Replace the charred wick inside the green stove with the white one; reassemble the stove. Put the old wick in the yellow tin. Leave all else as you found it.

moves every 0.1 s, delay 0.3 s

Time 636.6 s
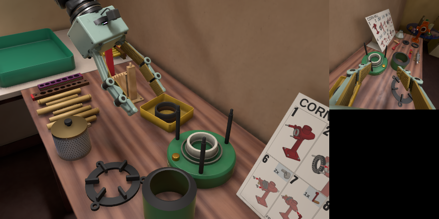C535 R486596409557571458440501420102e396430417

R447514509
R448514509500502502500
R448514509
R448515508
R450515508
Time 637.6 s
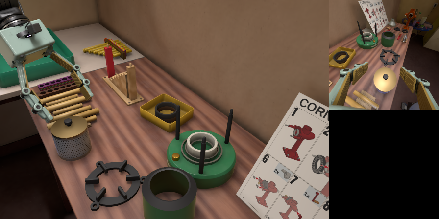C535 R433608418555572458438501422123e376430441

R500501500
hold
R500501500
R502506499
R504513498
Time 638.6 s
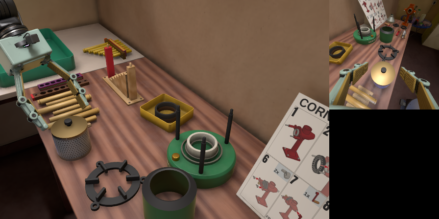C535 R430617417553573457437500422123e378436446

R500523501
R500516500
R500513499
R499506500
hold
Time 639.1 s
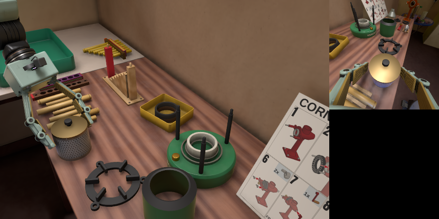C535 R431633417553573457437500422122e388452456

hold
R500500500500500500470
hold
hold
hold
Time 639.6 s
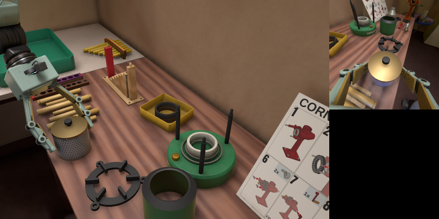C535 R431635417553573457437500422123e390455458

hold
hold
hold
hold
R500499499
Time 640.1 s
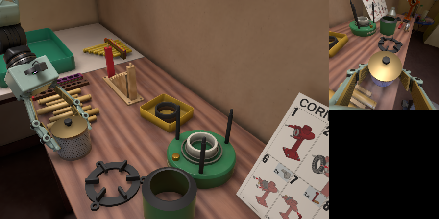C535 R431635417553573457437500422100e390455458

R501493499
R503484500
R508472499
R514462498
R523458496500500500500
R531459495
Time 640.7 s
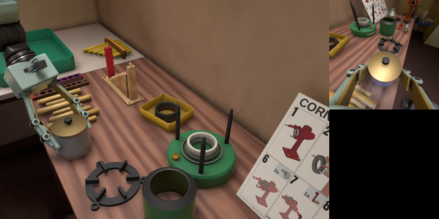C535 R431632417553573457437500422100e389452456

R538463494
R541466494
R544469493499499498500
R545472493
R547474493500498498500
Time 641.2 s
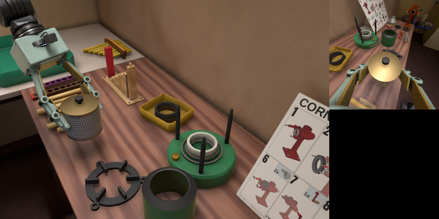C535 R444612414552574457437499422100e385433436

R548476493
R548478492
R548481492
R550482492
R551484493
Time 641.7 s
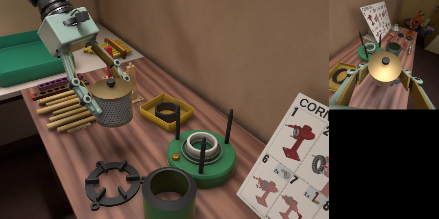C535 R469597411552574458438499422100e388426420

R551485493
R551487492499498497500
R552490492
R552493492
R549499493
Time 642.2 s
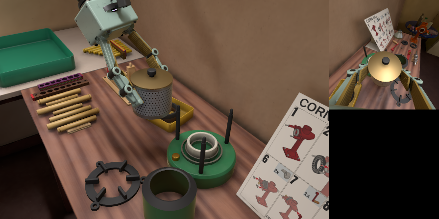C535 R495588406552574458438499422100e395427411

R544504493
R531509495
R519511498500498498500
R507508500
R501504501
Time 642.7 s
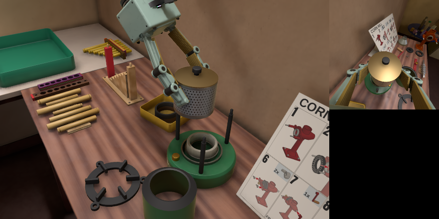C535 R519585402552574458438498421100e406434406

hold
hold
hold
hold
hold
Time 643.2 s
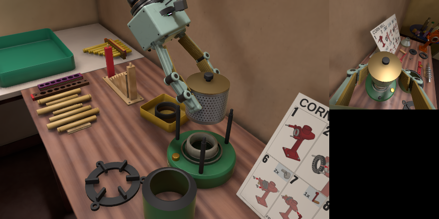C535 R526589401554573459440500420100e410438406

R500508500
R500518500
R501531500
R500539500500500499500
R500544500
R499543501
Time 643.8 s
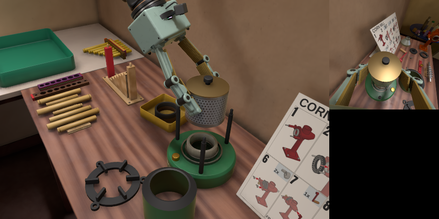C535 R526591401554573459439500420100e411440407

R499535501
R500526500
R500518500
R499514500
R499511500
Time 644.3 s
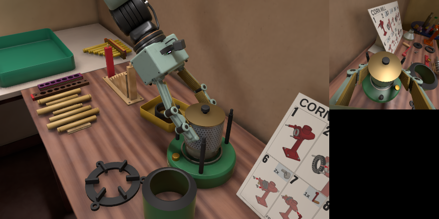C535 R527614401555573458439500421100e421454411

R500509500
R500506500
hold
hold
R500500500
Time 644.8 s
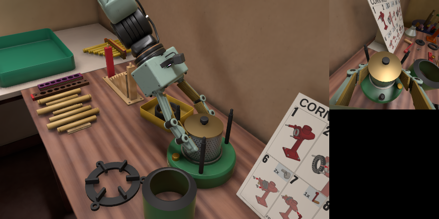C535 R527622401554573459439500421100e425459413

R500501500500500500522
hold
hold
R500500500
hold
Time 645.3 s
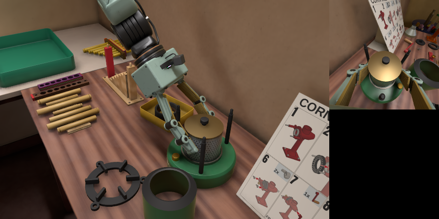C535 R526622401554573458439500420101e425459413

hold
R500499500
R500492500
R500484500
R500471500
R500462500
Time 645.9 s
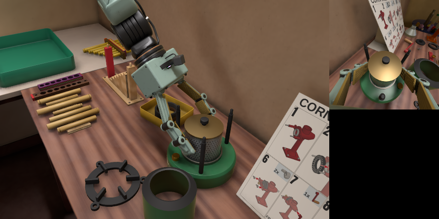C535 R526622401554573459439500420122e425459413

R499457499
R498459496
R492468487500499500500
R485478477499497500500
R479489466499496500500
